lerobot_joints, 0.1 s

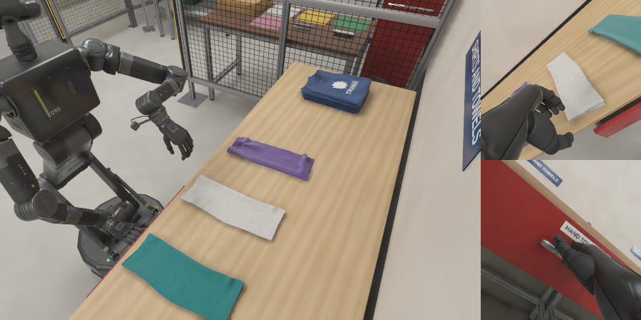R joints 29 15 -117 53 -57 -86 148, 404 -129 638, 78 1 -62, 62 0 78, 0, tips 65 95 80, 24 81 106, 5 84 111, -13 79 106, -32 102 103. L joints 55 39 -63 121 34 -92 66, 449 128 962, 0 -1 -100, -100 1 0, 42, tips 15 -18 124, 21 -75 125, 4 -76 125, -12 -76 122, -28 -78 109. Torso joints 347. Base. Camera 1053 -459 1761, -34 61 -72, 88 48 0
{"right_j1.pos": 29.3, "right_j2.pos": 15.1, "right_j3.pos": -117.0, "right_j4.pos": 52.9, "right_j5.pos": -56.6, "right_j6.pos": -85.8, "right_j7.pos": 148.5, "right_grip.pos": 0, "right_thumb_x.pos": 64.7, "right_thumb_y.pos": 95.4, "right_thumb_z.pos": 79.6, "right_index_x.pos": 23.6, "right_index_y.pos": 81.3, "right_index_z.pos": 105.6, "right_middle_x.pos": 4.7, "right_middle_y.pos": 84.1, "right_middle_z.pos": 111.1, "right_ring_x.pos": -13.1, "right_ring_y.pos": 79.3, "right_ring_z.pos": 106.1, "right_little_x.pos": -32.4, "right_little_y.pos": 102.1, "right_little_z.pos": 103.4, "left_j1.pos": 55.3, "left_j2.pos": 39.2, "left_j3.pos": -62.6, "left_j4.pos": 120.7, "left_j5.pos": 33.5, "left_j6.pos": -91.8, "left_j7.pos": 66.1, "left_grip.pos": 44, "left_thumb_x.pos": 14.9, "left_thumb_y.pos": -18.4, "left_thumb_z.pos": 124.2, "left_index_x.pos": 20.7, "left_index_y.pos": -75.5, "left_index_z.pos": 125.3, "left_middle_x.pos": 4.0, "left_middle_y.pos": -75.6, "left_middle_z.pos": 125.3, "left_ring_x.pos": -12.5, "left_ring_y.pos": -75.8, "left_ring_z.pos": 121.7, "left_little_x.pos": -27.7, "left_little_y.pos": -77.7, "left_little_z.pos": 109.0, "t1.pos": 346.6, "forward.pos": 0.0, "left.pos": 0.0, "turn_left.pos": 0.0}

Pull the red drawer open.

{"right_j1.pos": 28.6, "right_j2.pos": 15.3, "right_j3.pos": -117.1, "right_j4.pos": 53.4, "right_j5.pos": -57.1, "right_j6.pos": -86.8, "right_j7.pos": 148.6, "right_grip.pos": 0, "right_thumb_x.pos": 64.4, "right_thumb_y.pos": 96.0, "right_thumb_z.pos": 79.0, "right_index_x.pos": 23.6, "right_index_y.pos": 80.3, "right_index_z.pos": 105.2, "right_middle_x.pos": 4.7, "right_middle_y.pos": 83.9, "right_middle_z.pos": 111.1, "right_ring_x.pos": -13.1, "right_ring_y.pos": 78.4, "right_ring_z.pos": 105.7, "right_little_x.pos": -33.9, "right_little_y.pos": 103.1, "right_little_z.pos": 103.0, "left_j1.pos": 55.3, "left_j2.pos": 39.2, "left_j3.pos": -62.6, "left_j4.pos": 120.7, "left_j5.pos": 33.5, "left_j6.pos": -91.9, "left_j7.pos": 66.1, "left_grip.pos": 44, "left_thumb_x.pos": 14.7, "left_thumb_y.pos": -18.1, "left_thumb_z.pos": 124.0, "left_index_x.pos": 20.7, "left_index_y.pos": -75.7, "left_index_z.pos": 125.4, "left_middle_x.pos": 4.0, "left_middle_y.pos": -75.6, "left_middle_z.pos": 125.3, "left_ring_x.pos": -12.3, "left_ring_y.pos": -75.1, "left_ring_z.pos": 122.3, "left_little_x.pos": -27.5, "left_little_y.pos": -77.2, "left_little_z.pos": 109.0, "t1.pos": 346.6, "forward.pos": 0.1, "left.pos": 0.0, "turn_left.pos": 0.0}
